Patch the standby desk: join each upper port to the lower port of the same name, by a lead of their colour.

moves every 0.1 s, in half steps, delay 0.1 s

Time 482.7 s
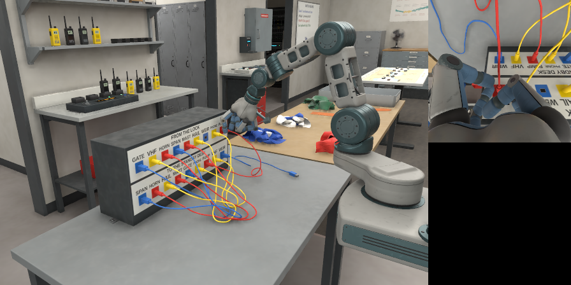C519 R517598574458586529410464476035t500475627i477500598m500530656r470500655e591507512

hold
R510492496500494500500m500500501
R524484493500486500500
R542486493499470498500
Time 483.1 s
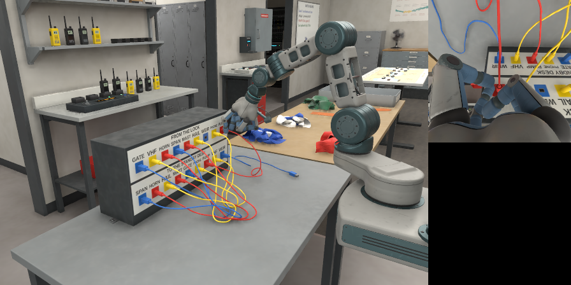C519 R519597573457586527411464473034t500475627i477500598m500529657r471500657e592507511

R556494496499454498500
R559504501499444498500
R556510503499440498500
R551516504499440498500
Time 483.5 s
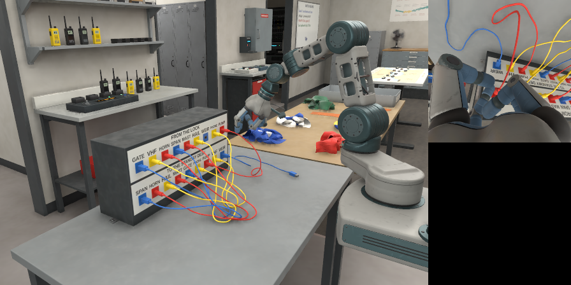C519 R530596572452587512424466444034t500475627i477500598m500529658r471500657e601507515

R551518504497440499500
R551520506499440498500
R546522507499442498500
R544522506499442498500
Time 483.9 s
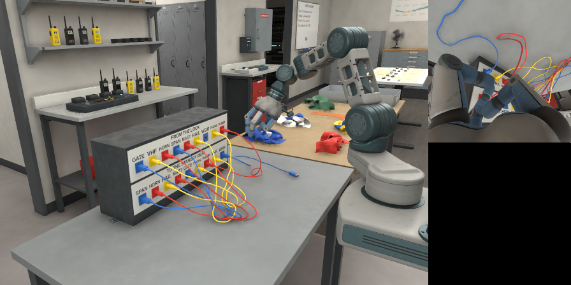C519 R541600572453588490455467417034t500475627i477500598m500529658r471500657e606511527

R543522504499442498500
R541524505501442497500
R538526505501442497500
R537526503501440497500
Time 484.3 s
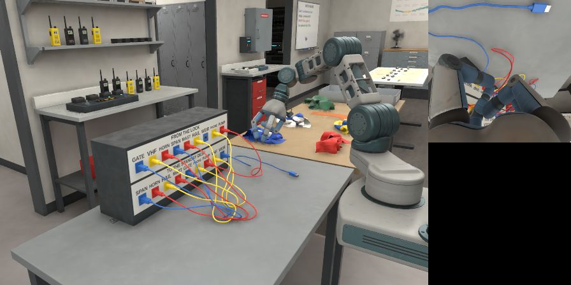C519 R550605573463589471494467406034t500475627i477500598m500529658r471500657e607519539

R537526503502440499500
R536526501502442499500
R538526500501444497500
R535526500502442499500
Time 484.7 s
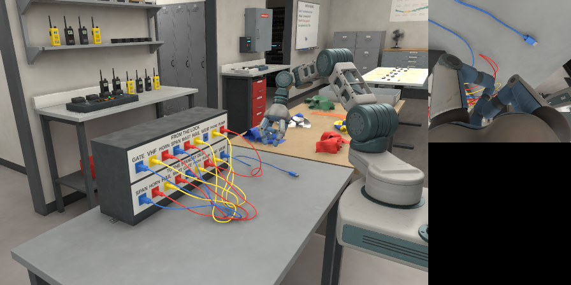C519 R559610573480589460535468412034t500475627i477500598m500529658r471500657e605529548

R534528498502442499500
R535530495502442499500
R535530495502442499500
R535532495502442499500
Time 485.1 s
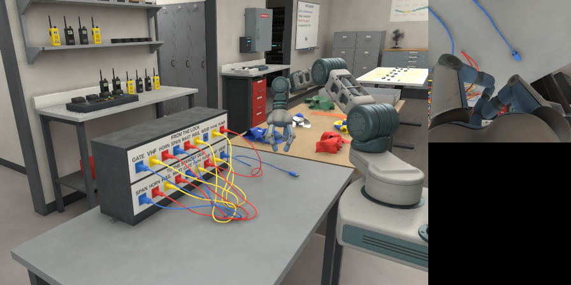C519 R567617573499590456569469435034t500475627i477500598m500529658r471500657e603537553

R535534495502444499500e505544504
R532534495503450501500e511542498
R526532493503458501500e512540493
R516530495500472500500
